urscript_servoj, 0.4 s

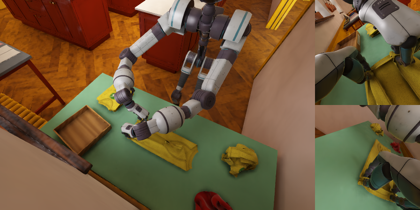R joints 65 38 -46 91 84 -76 -56, 696 -134 24, 2 0 -100, 0 100 0, 3, tips 21 41 154, 30 65 155, 6 64 155. L joints 78 0 -42 51 65 -78 -60, 834 -138 25, 1 0 -100, -1 100 0, 2, tips 21 -45 154, 30 -70 155, 5 -65 154. Torso joints 485. Base. Camera 1124 199 974, -51 -26 -82, -49 87 2
servoj([1.1318, 0.6613, -0.8031, 1.5896, 1.4662, -1.3308, -0.9761]) # right
rq_move(248) # right
set_thumb([0.021, 0.041, 0.154]) # right
set_index([0.030, 0.065, 0.155]) # right
set_middle([0.006, 0.064, 0.155]) # right
servoj([1.3571, 0.0035, -0.7252, 0.8960, 1.1323, -1.3532, -1.0454]) # left
rq_move(251) # left
set_thumb([0.021, -0.045, 0.154]) # left
set_index([0.030, -0.070, 0.155]) # left
set_middle([0.005, -0.065, 0.154]) # left
set_torso([0.485])
set_base([0.000, 0.000, 0.0000])

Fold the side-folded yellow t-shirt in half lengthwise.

servoj([1.1362, 0.6584, -0.8054, 1.5842, 1.4665, -1.3372, -0.9728]) # right
rq_move(255) # right
set_thumb([0.023, 0.063, 0.147]) # right
set_index([0.029, 0.052, 0.150]) # right
set_middle([0.007, 0.057, 0.152]) # right
servoj([1.3580, 0.0043, -0.7244, 0.8925, 1.1329, -1.3543, -1.0476]) # left
rq_move(255) # left
set_thumb([0.023, -0.066, 0.147]) # left
set_index([0.029, -0.056, 0.150]) # left
set_middle([0.006, -0.060, 0.151]) # left
set_base([0.000, 0.000, -0.0002])
